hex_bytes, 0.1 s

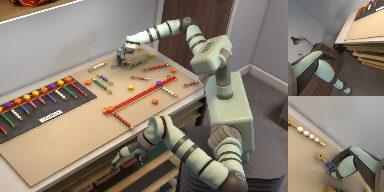R -18 1197 1832, 1 100 0, -45 0 89, 22, tips 13 22 104, 17 56 106, 3 56 105. L 35 1046 952, 0 100 0, 96 0 27, 81, tips 13 10 103, 18 -89 104, 3 -90 105. Base. Camera 1227, 5 61 79, 100 -9 0

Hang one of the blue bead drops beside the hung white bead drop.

7F17FB810800800800D828008008008007EA8018007F0800800800800800800800000800800800800800800800800800800800800
